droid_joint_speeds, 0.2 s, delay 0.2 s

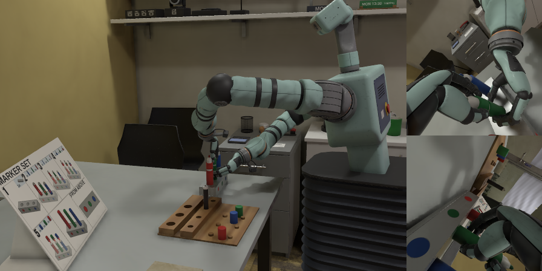R joints 67 28 -83 93 -18 -29 22, 527 110 67, 90 28 -34, -30 95 0, 20, tips 13 21 104, 20 54 105, 5 54 106. L joints 100 59 -105 97 -67 31 137, 530 109 119, 0 0 -100, -30 95 0, 21, tips 13 -21 105, 20 -55 105, 6 -56 106. Torso joints 195. Base. Camera -231 1541 610, 48 -85 -24, -88 -48 -3

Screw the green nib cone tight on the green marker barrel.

[0.00, 0.00, 0.00, -0.01, 0.00, 0.00, 0.00, 0.93, 0.000, 0.000, 0.000, 0.000, 0.000, 0.000, 0.000, 0.000, 0.000, -0.21, -0.03, 0.31, -0.23, 0.18, 0.51, -0.94, 0.93, 0.000, -0.043, -0.009, 0.001, -0.010, -0.004, 0.000, 0.020, -0.006, 0.000, 0.000, 0.000, 0.00]
